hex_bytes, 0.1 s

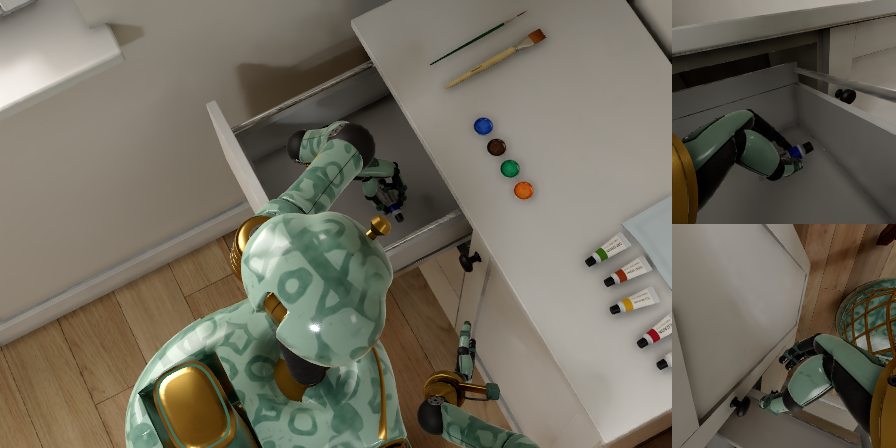R 116 1779 447, 22 16 96, 10 98 -18, 50, tips 12 8 105, 18 70 106, 3 70 105. L -1 1801 689, 31 81 -49, -90 8 -43, 8, tips 14 -24 104, 13 -51 105, 6 -38 53. Camera 2451, -5 94 34, 100 6 0

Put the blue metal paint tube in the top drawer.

8008008008008008006198008008008008008008008008007947FD895800800800FFF800800800800800800800800800
